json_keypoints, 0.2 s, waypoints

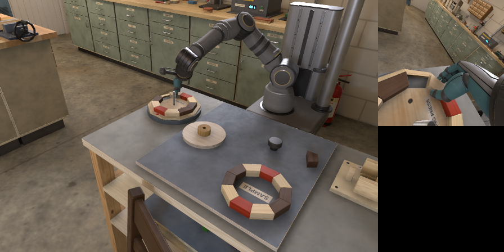R 385 -313 39, 11 -16 -98, -81 -59 0, 23, tips 13 21 104, 18 56 105, 4 56 105. Base. Camera 1136 350 535, -66 -52 -55, -63 78 1
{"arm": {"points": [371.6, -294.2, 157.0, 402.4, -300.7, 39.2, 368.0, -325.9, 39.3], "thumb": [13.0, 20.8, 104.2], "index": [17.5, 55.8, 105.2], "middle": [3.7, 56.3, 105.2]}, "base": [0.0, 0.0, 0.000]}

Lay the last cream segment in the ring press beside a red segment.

{"arm": {"points": [371.1, -294.3, 155.6, 396.1, -305.1, 37.9, 373.5, -321.6, 37.9], "thumb": [14.0, 35.7, 100.2], "index": [17.5, 45.8, 102.2], "middle": [3.2, 49.8, 103.1]}, "base": [0.0, -0.1, 0.000]}
